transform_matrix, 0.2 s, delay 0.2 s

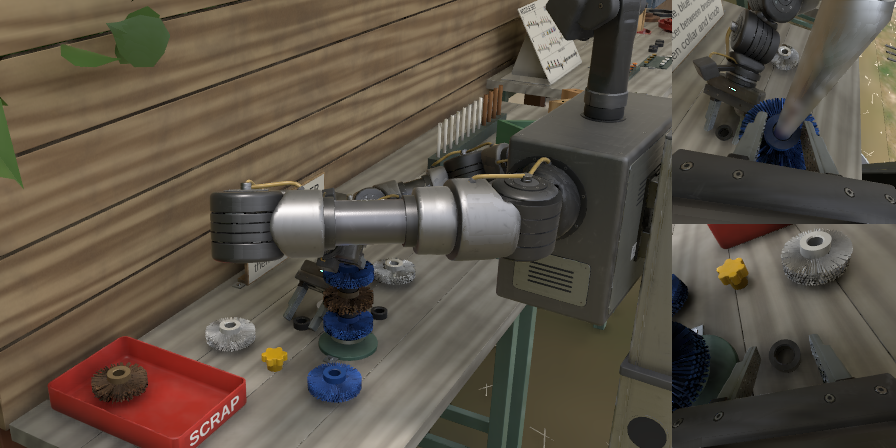R 595 74 17, 6 76 -64, 100 -8 0, 60. L 476 78 190, 13 -75 -64, -98 -17 0, 42. Camera -326 1299 914, 51 -76 -41, -83 -56 0
right matrix: 0.055 0.997 0.059 0.595 0.642 -0.080 0.763 0.074 0.765 -0.004 -0.644 0.017; gripper: 0.060
left matrix: 0.112 -0.985 0.132 0.476 -0.634 -0.173 -0.753 0.078 0.765 0.000 -0.644 0.190; gripper: 0.042

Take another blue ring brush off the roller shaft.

right matrix: 0.055 0.997 0.059 0.595 0.642 -0.080 0.763 0.067 0.765 -0.004 -0.644 0.034
left matrix: 0.111 -0.985 0.133 0.477 -0.635 -0.173 -0.753 0.079 0.765 0.000 -0.644 0.205; gripper: 0.031
